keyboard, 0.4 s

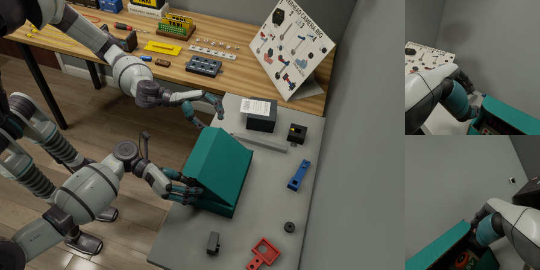R -20 899 512, 93 36 0, 11 -29 -95, 0, tips 26 49 153, 30 73 156, 6 64 153. L 36 863 764, 64 52 -57, -77 40 -50, 43, tips 21 -26 153, 30 -90 155, 6 -90 154. Base. Camera 1008, 0 78 63, 100 0 0

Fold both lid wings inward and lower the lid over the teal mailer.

L> a11 r48 s12 i14 e8 j1
